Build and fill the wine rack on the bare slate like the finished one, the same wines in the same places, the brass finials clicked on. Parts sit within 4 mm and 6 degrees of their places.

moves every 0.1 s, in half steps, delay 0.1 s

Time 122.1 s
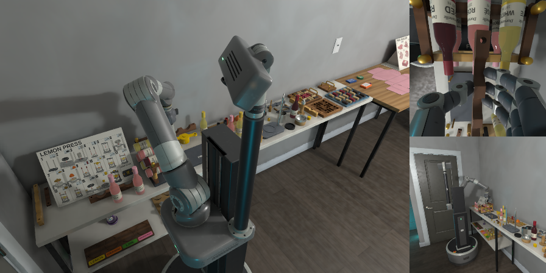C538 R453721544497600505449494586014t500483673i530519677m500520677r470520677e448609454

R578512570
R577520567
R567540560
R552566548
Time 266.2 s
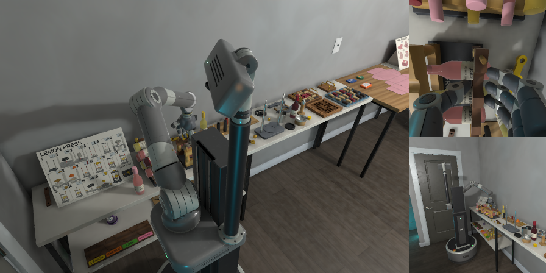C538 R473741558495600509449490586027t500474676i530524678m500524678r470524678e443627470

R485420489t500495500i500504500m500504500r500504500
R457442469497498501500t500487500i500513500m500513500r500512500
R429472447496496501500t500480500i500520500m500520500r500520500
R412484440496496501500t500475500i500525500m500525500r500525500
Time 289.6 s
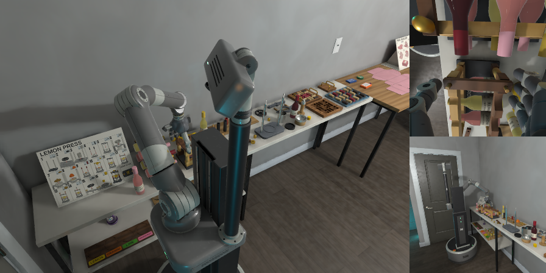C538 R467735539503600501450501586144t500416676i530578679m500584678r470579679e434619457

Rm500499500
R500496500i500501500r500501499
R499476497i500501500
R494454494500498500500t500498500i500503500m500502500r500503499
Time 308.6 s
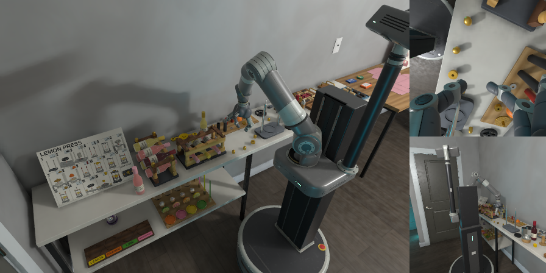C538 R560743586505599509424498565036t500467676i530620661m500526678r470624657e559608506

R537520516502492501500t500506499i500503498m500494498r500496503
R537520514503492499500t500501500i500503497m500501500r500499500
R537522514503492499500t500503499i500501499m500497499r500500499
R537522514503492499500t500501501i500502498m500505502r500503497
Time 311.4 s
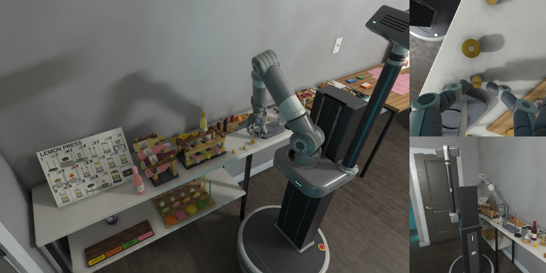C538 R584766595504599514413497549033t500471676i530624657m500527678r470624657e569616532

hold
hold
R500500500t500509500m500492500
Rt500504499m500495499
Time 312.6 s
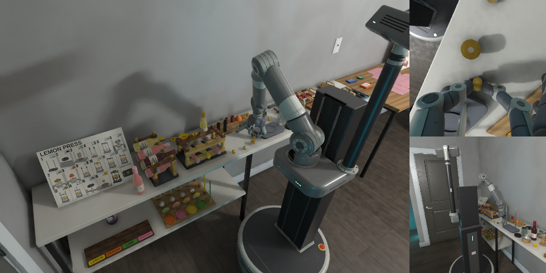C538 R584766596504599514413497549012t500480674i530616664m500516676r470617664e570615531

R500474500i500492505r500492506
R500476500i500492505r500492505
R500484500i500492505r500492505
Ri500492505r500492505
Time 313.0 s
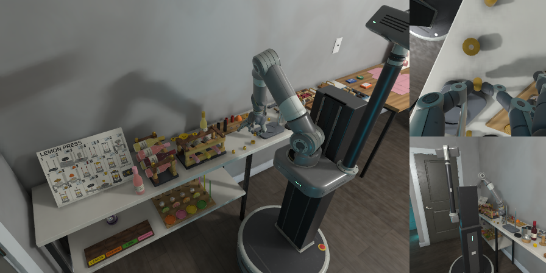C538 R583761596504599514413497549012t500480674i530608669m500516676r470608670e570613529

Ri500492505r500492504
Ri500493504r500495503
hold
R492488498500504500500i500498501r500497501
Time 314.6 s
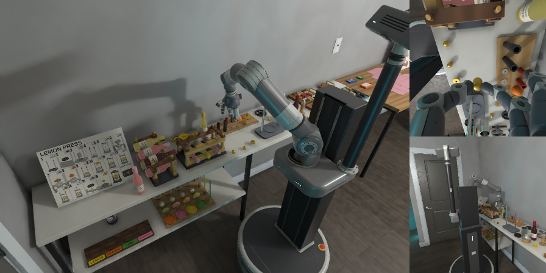C538 R540724587515599505469499595012t500480674i530595677m500516676r470594676e548615495

R424476488496538499500
R423482485498536499500
R423486485498536499500
R428490487498536499500
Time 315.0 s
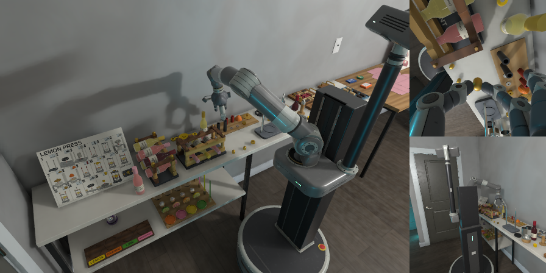C538 R525720585517599500494501600012t500481674i530595677m500516676r470594676e542621495

R436496490497532501500
R452508491499524502500
R477522494499512502500
R492524499
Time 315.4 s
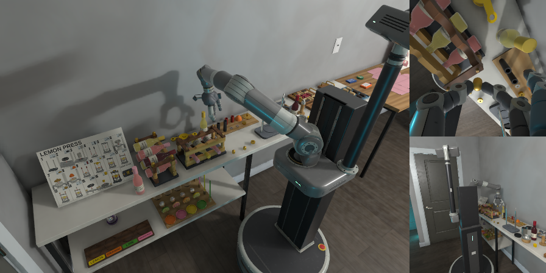C538 R513721582516599496516502599012t500481674i530595677m500516676r470594676e537628496

hold
R502502501
hold
hold
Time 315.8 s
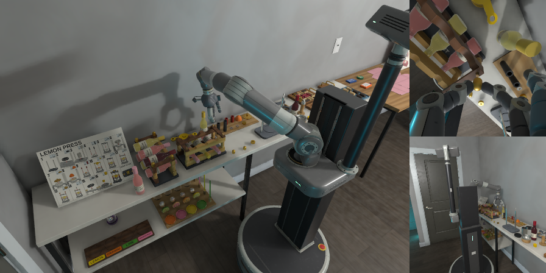C538 R513723582516599495516502599012t500481674i530595677m500516676r470594676e536630497

R501512498e493510496
R499524497
R499522497
R500512500
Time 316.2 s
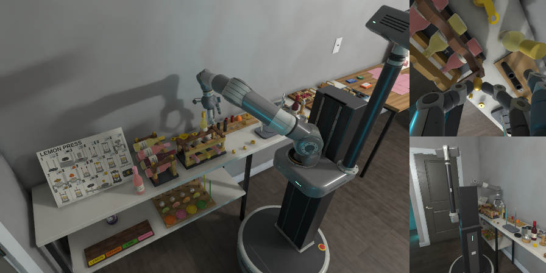C538 R512727582516599495516502599012t500481674i530595677m500516676r470594676e535631496

R502508501
R500512500
R500514500
R500510500
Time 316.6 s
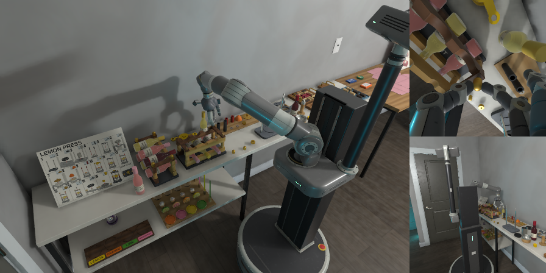C538 R512729582516599495516502599012t500481674i530595677m500516676r470594676e534633496

R500506500
hold
hold
hold
R500506500
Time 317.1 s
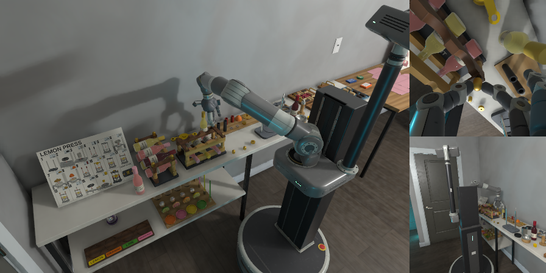C538 R512731582516599495516502599012t500481674i530595677m500516676r470594676e534633497

R500514500
R500518500
R501522498
R501528498
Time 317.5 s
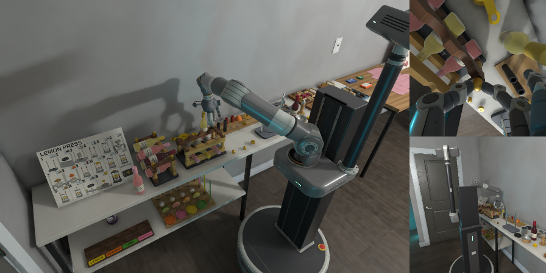C538 R512731582515599496516502599012t500481674i530595677m500516675r470594676e533634497

R501534498
hold
hold
hold
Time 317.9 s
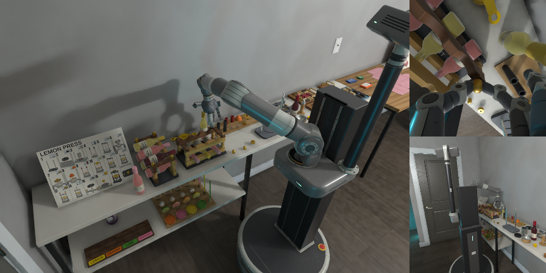C538 R513733582515599496516502599012t500481674i530595677m500516675r470594676e533634497

hold
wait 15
R501514498
R501502498
R501494498
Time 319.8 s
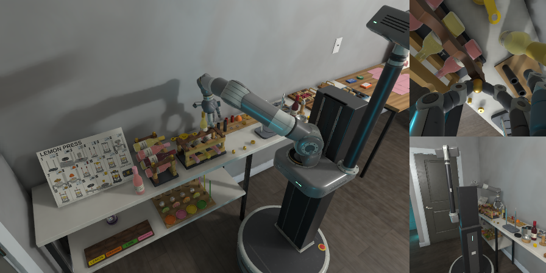C538 R513733582516599495516502599012t500481674i530595677m500516675r470594676e533634497

R501486498
hold
R500494500
hold
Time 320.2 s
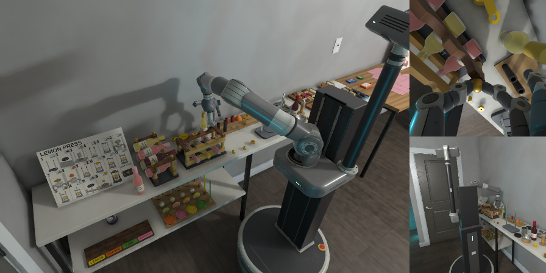C538 R513731582516599495516502599012t500480674i530595677m500516675r470594676e534633496

hold
R501502498
R500506500
R500510500
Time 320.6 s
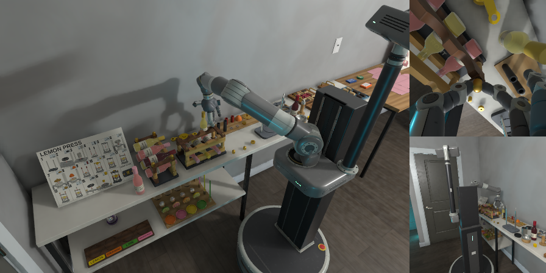C538 R513731582516599495516502599012t500480674i530595677m500516675r470594676e534633496

R500508500t500523490m500467484
R501504498t500508497m500488496
Rt500499500m500501500
Rt500498500m500501500
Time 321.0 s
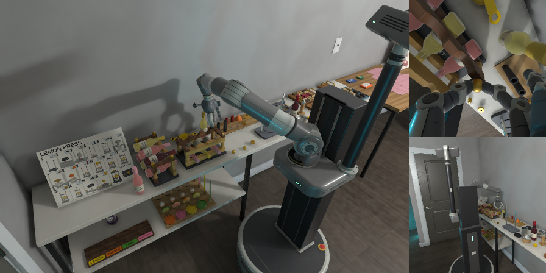C538 R513732582516599495516502599014t500480675i530595677m500517676r470594676e533634497

Rt500498500m500502500
hold
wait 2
R500496500
R502474501
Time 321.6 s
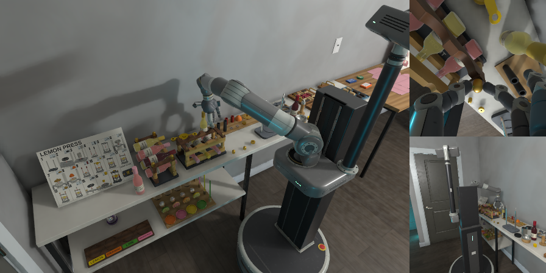C538 R512732582516599495516502599019t500477675i530595677m500520676r470594676e533634497

R507452504500502500500t500498500m500501500
R530448518500506500500t500497500i500505497m500502500r500506497
R556458535501508503500t500496500i500517491m500504501r500516492
R577488548501510503500t500496501i500517491m500505502r500517491e515486526
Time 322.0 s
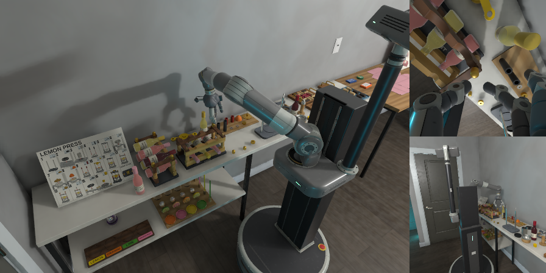C538 R519722586515599495519502598024t500475675i530601673m500522676r470601673e538628498

R586516551501512503500i500516490m500505502r500516490e508500534
R588530554501512503500t500497501i500510492r500514489e510504541
R589528556503512503500i500507494r500512491e514506547
R591528555503514503500i500508493m500501500e516508549
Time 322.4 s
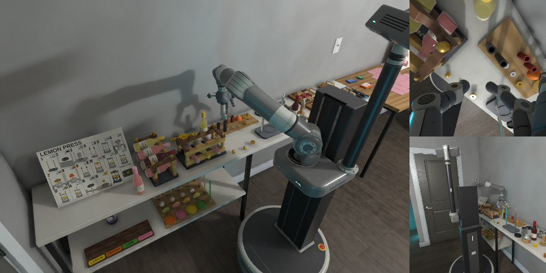C538 R536726596513599495527501596031t500472676i530617664m500526678r470619662e539628505

R590528554503514503500i500507494r500504497e515510551
R588528554503512503500
R590528554505512504500
R590528554505514504500
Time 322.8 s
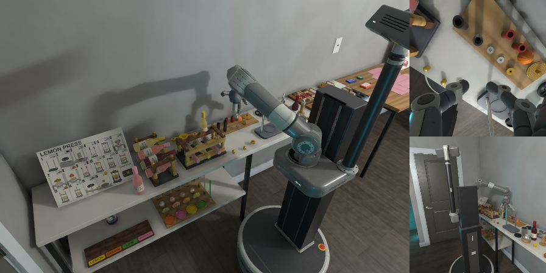C538 R558733610509600496538500593032t500471676i530624657m500527678r470625657e545631520

R588528554503514503500
R590528554503512503500
R590528554505512504500e531524560
R590528554506512502500e531528559
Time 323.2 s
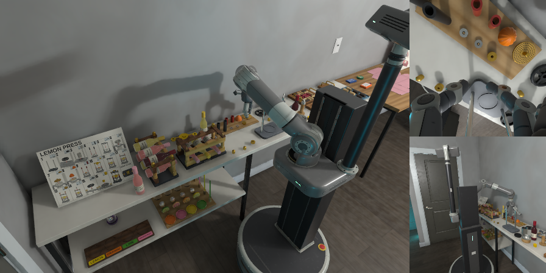C538 R576739621506600497546500589032t500471676i530624657m500527678r470625657e550634531

R588528554506514502500e537528560
R588528554505514504500e543528560
R590526554505512504500
R590526554506512502500
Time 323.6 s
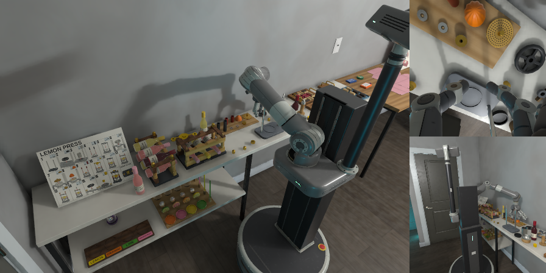C538 R598746634504600499556498583032t500471676i530624657m500527678r470625657e562642548

R588528554506514502500
R579528547504512501500
R567526539504510501500
R540526526504506501500
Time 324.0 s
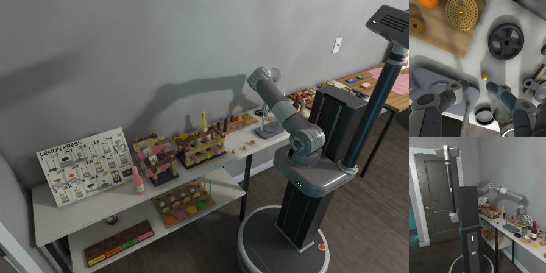C538 R614752644503600501562498578032t500471676i530624657m500527678r470625657e571648558

R517526512
R503518503
hold
hold
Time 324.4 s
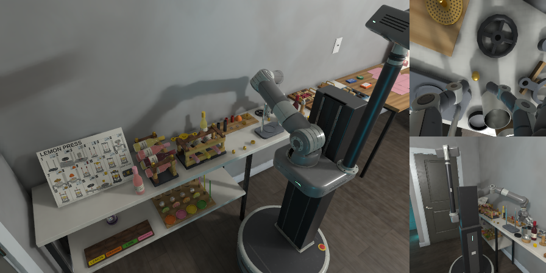C538 R618756646502600502564497577032t500471676i530625657m500527678r470625657e576652562

hold
R499514497
R497530497502502501500
R497538497e491524503
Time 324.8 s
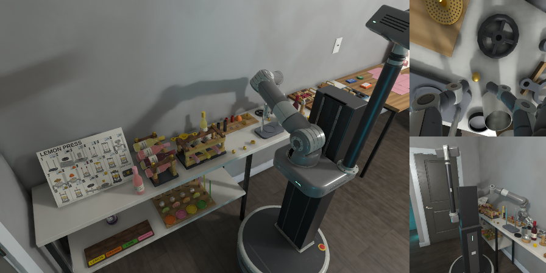C538 R617759646502600503564497577032t500471676i530625657m500527678r470625657e575654562

R499536497
R500528500
R502520501
R503510499
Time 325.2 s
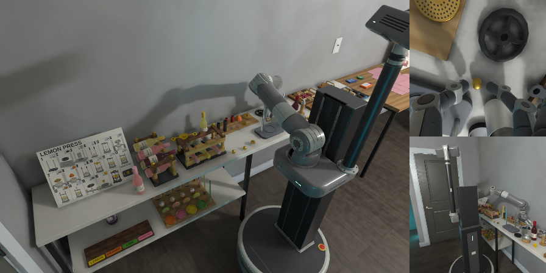C538 R617765646502600503564497577032t500471676i530625657m500527678r470625657e575657563

hold
hold
Rt500504500m500496500
Rt500511500m500489500
Rt500508498i500498502m500488497r500499501
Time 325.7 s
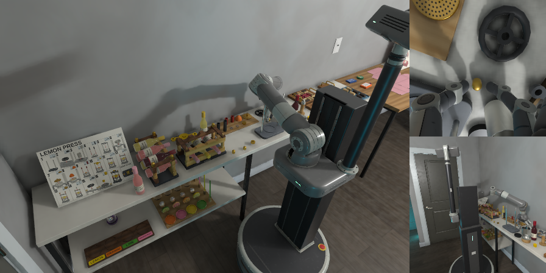C538 R617766646502600503564496577028t500473676i530625657m500525678r470625657e575658563

R500500500t500502500i500501500m500498500r500500499
Rt500503499m500495499
Rt500516494i500497503m500478491r500498502
Rt500527488i500493506m500461479r500497503
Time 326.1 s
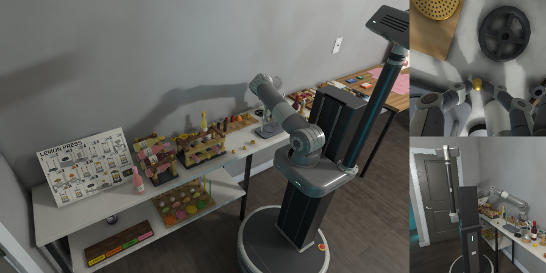C538 R617766646502600503564496577018t500478676i530625657m500519678r470621660e575658563

Rt500531484i500490508m500456473r500494505
R498496499t500528486i500491507m500459475r500492506
R495474496t500527487i500492506m500460476r500492506
R484452491t500525488i500492505m500461478r500494504
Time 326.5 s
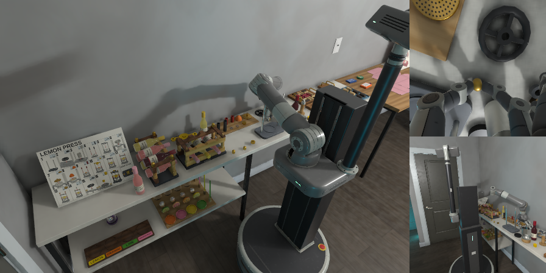C538 R617766646502600503564496577013t500481674i530615665m500517677r470615665e575658563

R459446472500502500500i500492505r500494504
R430450456500504500500t500525489i500493505m500462479r500495503
R416452447499506497500t500524489i500492504r500495503
R416452447498506499500i500496502r500496502
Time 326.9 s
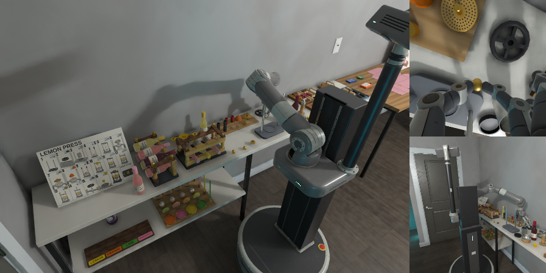C538 R606754639502600504566496575013t500481675i530606672m500517677r470607671e564646552

R416452447498506499500i500500499m500463479r500496502e443464435
R416452447498506499500i500497501r500496502e446468432
R414452447498504499500i500495502m500463480r500496502e453468432
R418452448497504501500i500494503r500496502e461468433
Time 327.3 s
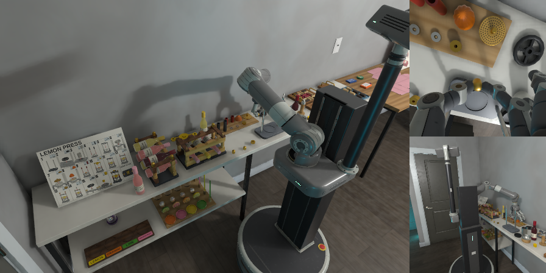C538 R590745629503600504569495572013t500481675i530601673m500517677r470602673e555640541

R418452448497506501500i500495502r500496502e463472431
R416452447498506499500
R416452447498504499500
R416452447498504499500
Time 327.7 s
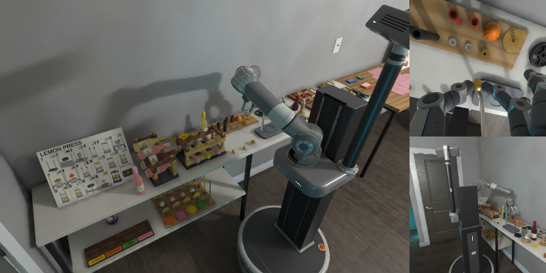C538 R572734618503600503572496570013t500481675i530594676m500517677r470598675e546633525

R418454448498506499500
R414458447t500523490r500498500
R412464446497504501500e479494436
R412468446497506501500r500498501
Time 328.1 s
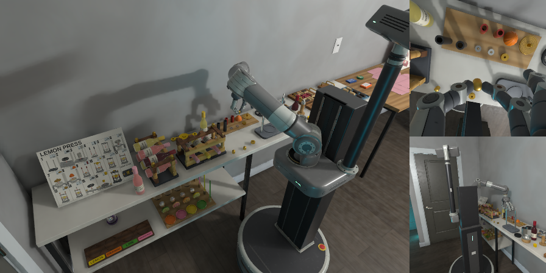C538 R550723604503600503574496567013t500480675i530594676m500517677r470596676e540628505

R410474446500506500500
R409480443500506500500
R409486443498506499500
R409492443497506501500
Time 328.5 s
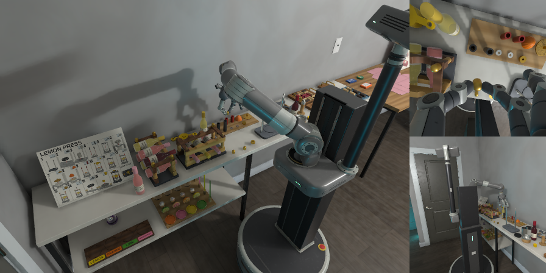C538 R530717592503600503578496563013t500480675i530594676m500517677r470595677e536628492

R409498443499504502500
R409502443500504500500e481524456
R407504442498506499500m500464481e479530460
R407506442497506501500e482528465
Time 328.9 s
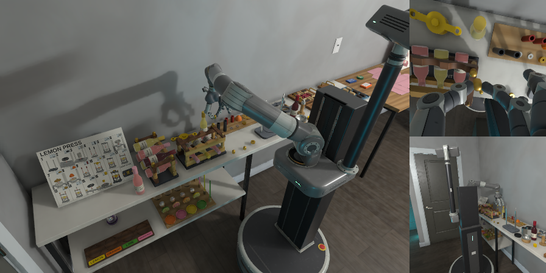C538 R513717581503600503580496560013t500480675i530594676m500517677r470595677e533631484

R409506443499506502500
R409506443500506500500
R409506443500506500500
R409506443499504502500
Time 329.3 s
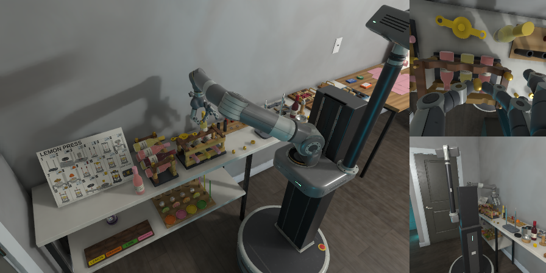C538 R492718568504600502583496556013t500480675i530594676m500517677r470595677e529638477

R409504443499504502500
R411504444499506502500
R418510448499506502500e485536493
R432516457499504502500e487536496
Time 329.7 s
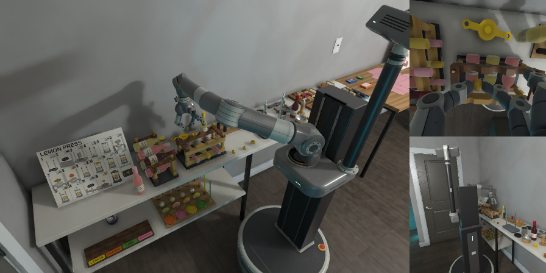C538 R469720554504600502585496552013t500480675i530594676m500517677r470595677e525647474

R460524474
R486528491
R498518499
hold
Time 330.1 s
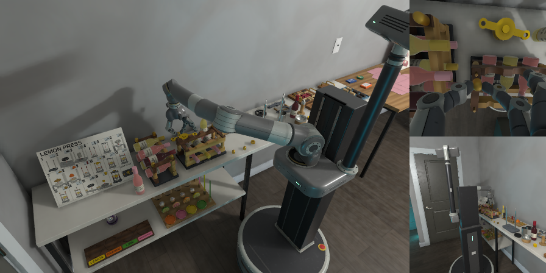C538 R462725549503600502586496551013t500480675i530594676m500517677r470595677e524651473

hold
hold
R496504507
R492510512
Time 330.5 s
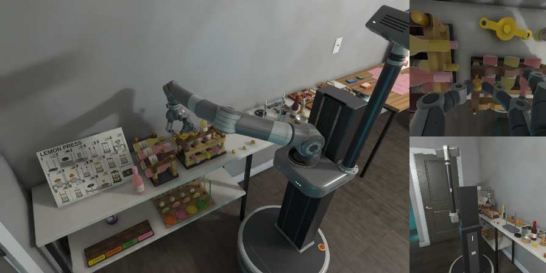C538 R461725550503600502586497551013t500480675i530594676m500517677r470595677e523651474

R494512511
R499508504
R500508500
R501512498
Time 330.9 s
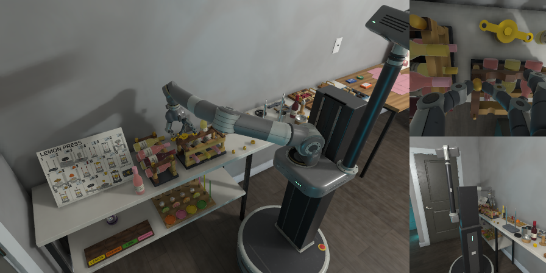C538 R461728551503600502586497551013t500480675i530594676m500517677r470595677e523653475

R500512500
R500510500
hold
R500502500
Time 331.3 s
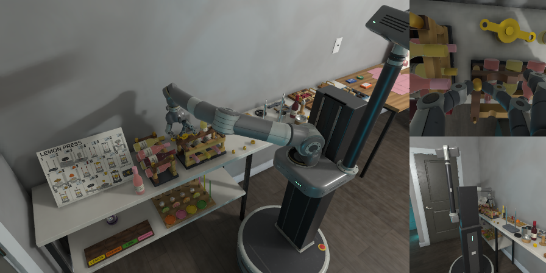C538 R460730551503600502586497551013t500480675i530594676m500517677r470595677e523654475

hold
hold
R502508501
R502514501
R500518500
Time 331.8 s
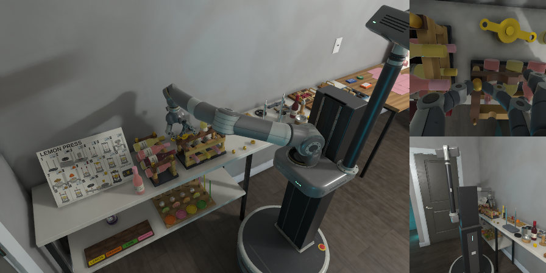C538 R461731551503600502586497551013t500480675i530594676m500517677r470595677e522654475

R500522500
R500528500
R500532500
R501532498t500525489m500463480
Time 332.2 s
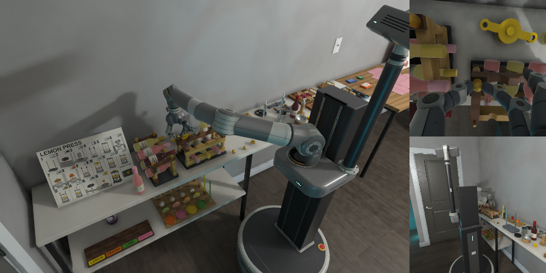C538 R460732551502600502586497551012t500481674i530594676m500516676r470595677e522655475

Rt500525488m500461479
R500532500
Rt500527487m500459477
R500528500m500458476
R500518500t500528486m500457475
R500506500
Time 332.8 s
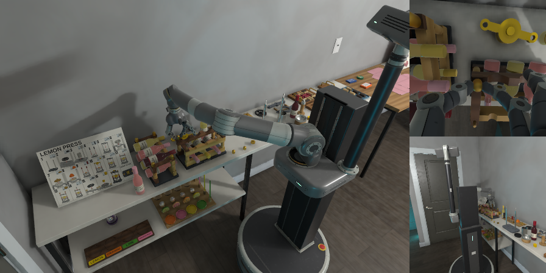C538 R460732551502600502586497551012t500481674i530594676m500516676r470595677e522655475

R500494500
R500486500
R500486500
hold
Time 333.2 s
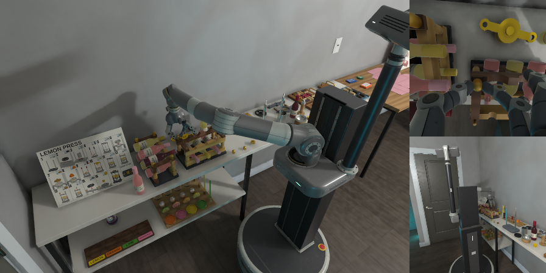C538 R460730551503600502586496551012t500481674i530594676m500517677r470595677e523653475

Rt500527487m500458475
hold
Rm500459476
R501502498
R500506500
